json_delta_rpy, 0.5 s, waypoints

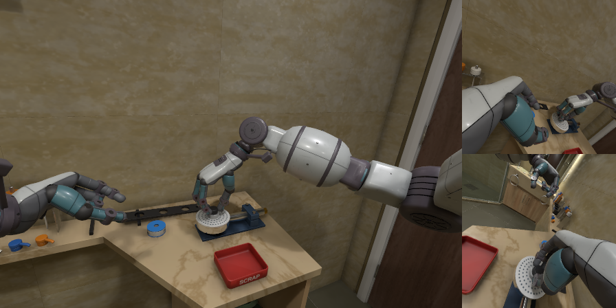R 621 -175 86, 1 0 -100, 33 94 0, 17, tips 21 40 152, 34 77 154, 9 77 154. L 577 92 193, -14 -86 -49, -98 18 -4, 29, tips 21 -24 153, 22 -92 154, 8 -54 93. Base. Camera 98 157 476, 76 -56 -33, -57 -82 6

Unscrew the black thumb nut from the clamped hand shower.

{"right": {"position": {"x": 1.6, "y": 0.5, "z": 0.5}, "rotation": {"roll": 0.5, "pitch": 0.5, "yaw": 57.5}, "grip": 0.02, "thumb": {"thumb_x": 0.7, "thumb_y": 19.9, "thumb_z": -6.8}, "index": {"index_x": -2.0, "index_y": -11.0, "index_z": -3.0}, "middle": {"middle_x": -1.0, "middle_y": -10.0, "middle_z": -4.0}}, "left": {"position": {"x": 0.2, "y": 0.4, "z": 0.5}, "rotation": {"roll": -0.1, "pitch": 0.0, "yaw": 0.0}, "thumb": {"thumb_x": -0.2, "thumb_y": 0.5, "thumb_z": -0.1}, "index": {"index_x": 0.1, "index_y": 0.7, "index_z": 0.4}, "middle": {"middle_x": -0.1, "middle_y": 0.0, "middle_z": 0.1}}, "base": {"forward": -0.2, "left": 0.1, "turn_left": 0.0}}
